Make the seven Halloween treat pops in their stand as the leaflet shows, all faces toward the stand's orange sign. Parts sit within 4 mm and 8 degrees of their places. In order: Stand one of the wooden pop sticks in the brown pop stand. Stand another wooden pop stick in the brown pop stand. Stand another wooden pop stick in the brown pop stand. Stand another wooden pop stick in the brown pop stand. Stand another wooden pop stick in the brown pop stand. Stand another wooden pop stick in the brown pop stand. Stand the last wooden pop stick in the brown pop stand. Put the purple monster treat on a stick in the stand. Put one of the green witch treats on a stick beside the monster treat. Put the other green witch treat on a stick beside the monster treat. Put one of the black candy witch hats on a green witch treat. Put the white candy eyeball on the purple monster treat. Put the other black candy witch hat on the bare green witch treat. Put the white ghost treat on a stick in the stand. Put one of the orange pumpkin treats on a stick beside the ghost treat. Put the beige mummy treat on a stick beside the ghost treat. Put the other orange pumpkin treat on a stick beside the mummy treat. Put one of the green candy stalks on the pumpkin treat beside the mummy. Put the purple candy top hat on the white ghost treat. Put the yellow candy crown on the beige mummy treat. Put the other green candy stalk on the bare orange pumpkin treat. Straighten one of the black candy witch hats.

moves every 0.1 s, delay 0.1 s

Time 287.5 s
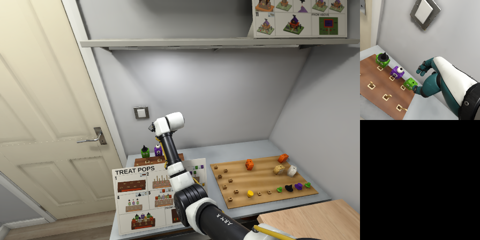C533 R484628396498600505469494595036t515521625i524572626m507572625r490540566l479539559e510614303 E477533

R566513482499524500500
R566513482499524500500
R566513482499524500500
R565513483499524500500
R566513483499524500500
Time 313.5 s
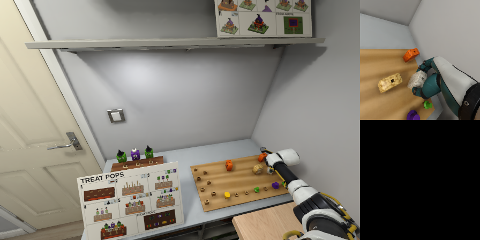C533 R640671383500600500558500581042t515517624i524573625m506573625r490541557l479540552e596604290 E477533

R463456502500505500500
R447466503500508501500
R436477505500510501500r500502499l500501499
R433484506500511501500
R431488506500511500500
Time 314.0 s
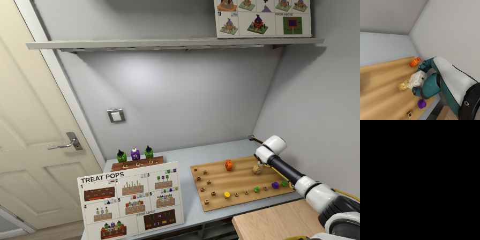C533 R618655385500600501567499574042t515517624i524573625m506573625r490543556l478542551e604597284 E477533

R432489506499511500500
R431489506499511500500
R431489507500511501500
R431489506500511500500
R433489506500511500500
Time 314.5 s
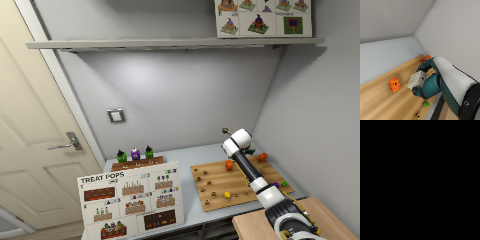C533 R586650388500600501580500560042t515517624i524573625m506573625r490543556l478542550e580617292 E477533

R432489506499510500500
R433489506499510500500
R433490505500511500500
R434490505500511500500
R434489505500511500500
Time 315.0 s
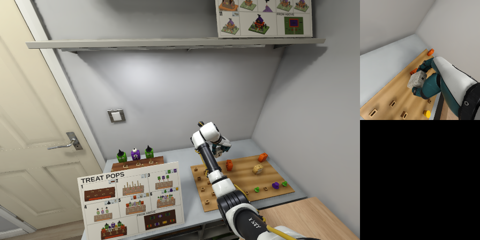C533 R553645390500600500590500544042t515517624i524573625m506573625r490543556l478542550e545622302 E477533

R434488505500510500500
R433489504500510500500
R435489504500510500500
R439490504500510500500
R446490504500509500500
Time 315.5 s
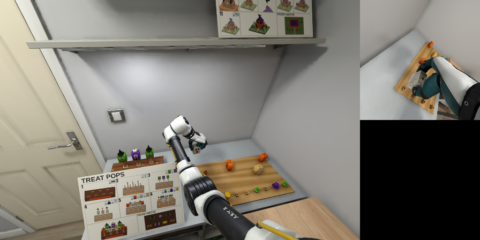C533 R521641393500600500596500528042t515517624i524573625m506573625r490543556l478542550e517612309 E477533

R457492503500507501500
R468493501501505501500
R482496500
R493497499
hold
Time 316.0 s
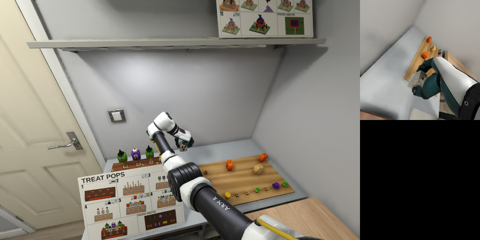C533 R505638394500600500598500518042t515516624i524573625m506573625r490543556l478542550e505599313 E477533

hold
hold
hold
R500499499
hold
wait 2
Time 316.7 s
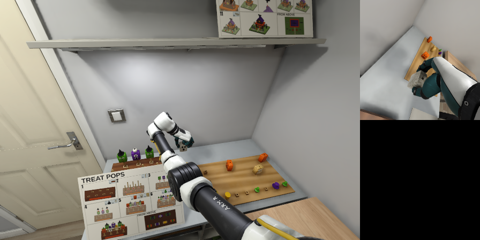C533 R505639394500600500598500519042t515516624i524573625m506573625r490543556l478542550e505599313 E477533

B500502500
B501510501
B503522501
R496497497500500499500 B504533502
B505543502
B506552503
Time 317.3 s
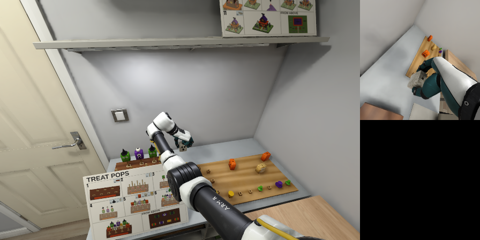C533 R503639394499600500598501519042t515517624i524573625m506573625r490543556l478542550e501598312 E477533

R499498498 B507558503
B507563504
Rt502512499i499494499m500494498 B508566504
B508565503
B507563503
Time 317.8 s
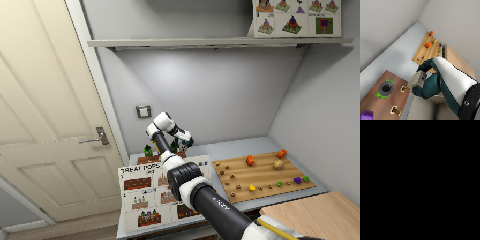C533 R505639394500600500598500519042t515516624i524573625m506573625r490543556l478542550e504599313 E477533

B507560504
B506554503
B505545502
B504536502
Rt500512498 B503526502
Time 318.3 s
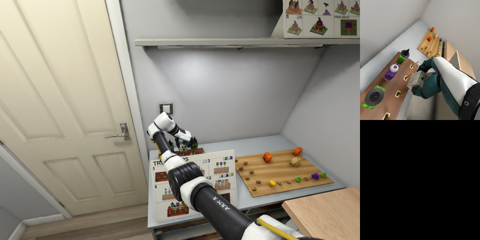C533 R506639395500600500598500519041t516516625i524573625m506573625r490543556l478542550e506599313 E477533

B502515501
hold
hold
hold
hold
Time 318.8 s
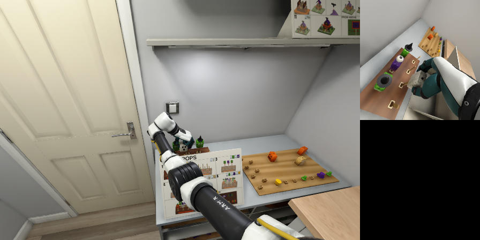C533 R506639394500600500598500519041t516516624i524573625m506573625r490543556l478542550e505599313 E477533

hold
hold
R499498498
hold
Rt499512498
